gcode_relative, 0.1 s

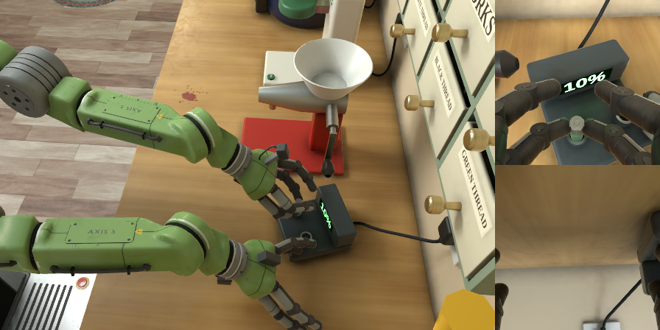R 859 -108 48, 79 6 -61, -5 100 2, 126, tips 18 -74 147, 18 74 147, -18 74 147, -18 -74 147. L 851 48 84, 79 -5 -62, -7 -100 0, 27, tips 18 22 147, 18 -22 146, -18 -12 143, -18 12 143. Camera 784 -408 778, -5 61 -79, 100 8 -1

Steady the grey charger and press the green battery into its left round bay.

T2 G91 G1 X0.3 Y0.4 Z-1.7 A0.0 B0.0 C0.0 S27.7
